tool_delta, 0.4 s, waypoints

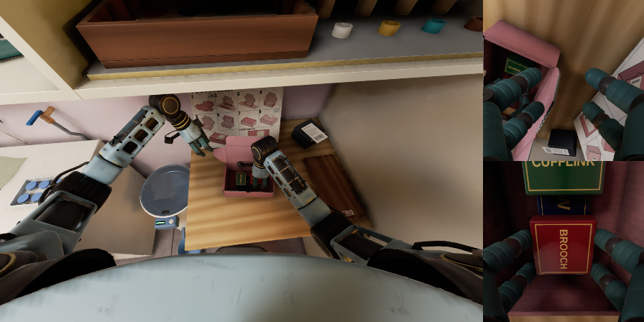R 75 642 309, 0 100 -1, 4 1 100, 51, tips 18 -33 131, 19 33 131, -19 33 131, -19 -33 131. L -145 515 386, 34 94 0, -39 14 91, 38, tips 19 27 131, 19 -27 131, -19 -27 131, -19 27 131. Base. Head 0 58. Camera 1556, 0 85 53, 100 0 0

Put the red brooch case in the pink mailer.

R501501514499500499485t500511498i500483496m500483496r500517496 L500500500500500500499t500500500i500500500m500500500r500500500 B500500500
